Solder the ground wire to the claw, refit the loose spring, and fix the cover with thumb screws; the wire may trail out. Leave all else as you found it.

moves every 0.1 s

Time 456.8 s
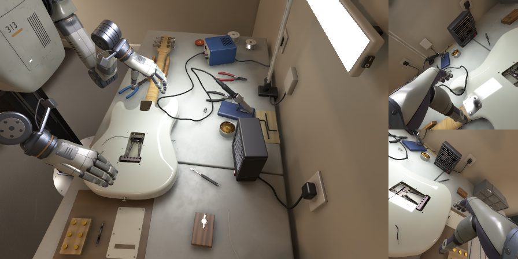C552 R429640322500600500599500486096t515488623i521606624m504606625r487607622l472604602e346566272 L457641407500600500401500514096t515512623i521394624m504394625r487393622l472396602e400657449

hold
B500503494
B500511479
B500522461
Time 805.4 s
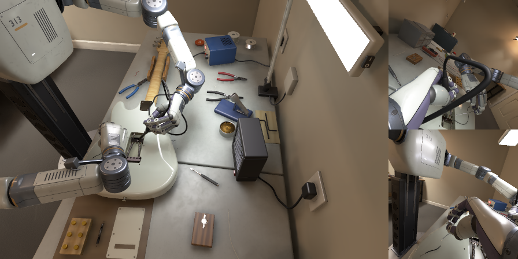C552 R425648358450572547509450586008t516534624i525557626m506557625r490543555l478542551e372617298 L463637363408523468468502595000t514451621i521450624m504451623r487441620l472453608e464596467

R503503501
R505506502
R507508503
R507507503
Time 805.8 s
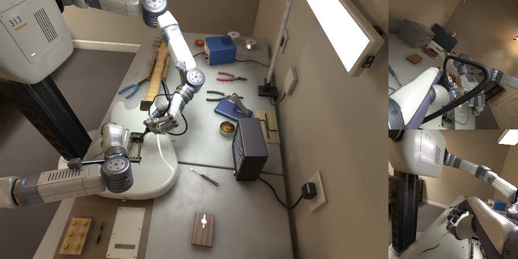C552 R426650358450572548509450586008t516534624i525557626m506557625r490543555l478542551e374618299 L463637363408523468468502595000t514451621i521450624m504451623r487441620l472453608e464596467

R506505502
R504503501 L500501500
R502502500
R501501500
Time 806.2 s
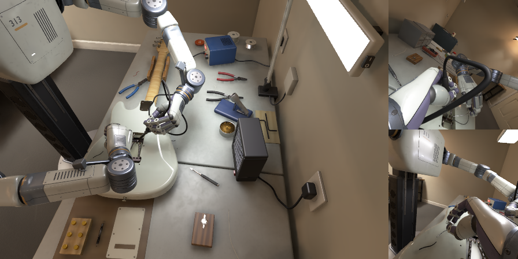C552 R428651359450572548509450586008t516534624i525557626m506557625r490543555l478542551e376619300 L463637363408523468468502595000t514451621i521450624m504451623r487441620l472453608e464596467

hold
hold
hold
hold
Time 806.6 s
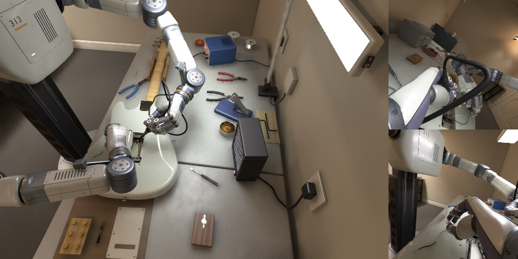C552 R428652359450572547509450586008t516534624i525557626m506557625r490543555l478542551e376619300 L463637363408523468468502595000t514451621i521450624m504451623r487441620l472453608e464596466

hold
R501501501
R502501501
R502501501
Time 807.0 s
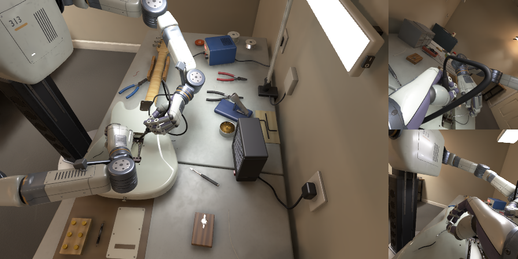C552 R429652359450572548509450586008t516534624i525557626m506557625r490543555l478542551e376619300 L463637363408523468468502595000t514451621i521450624m504451623r487441620l472453608e464596466

R502501500
hold
R502501501
hold
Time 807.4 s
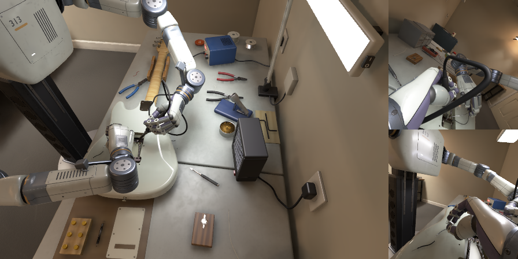C552 R429652359450572548509450586008t516534624i525557626m506557625r490543555l478542551e377619301 L463637363408523468468502595000t514451621i521450624m504451623r487441620l472453608e464596466

hold
hold
hold
Rt502512496
